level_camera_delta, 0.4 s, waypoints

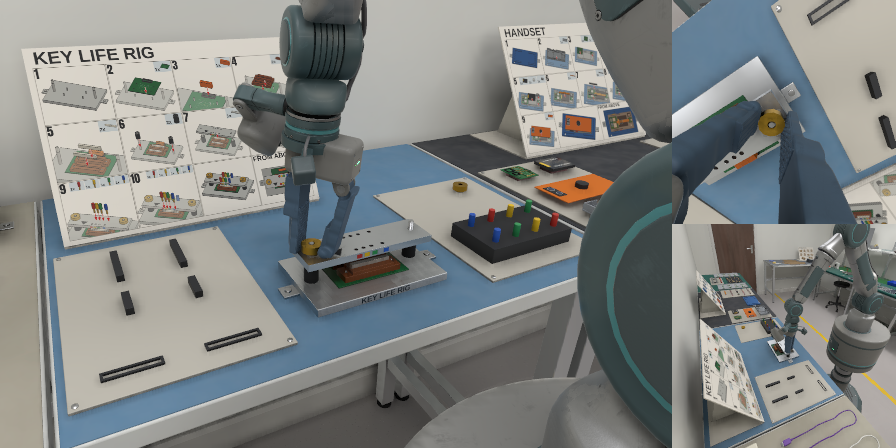R -36 333 600, -8 100 3, -93 -9 35, 27. Base. Camera 396, 1 45 89, 100 -2 0

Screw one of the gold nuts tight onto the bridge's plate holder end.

R508500507500601500489 B500500500
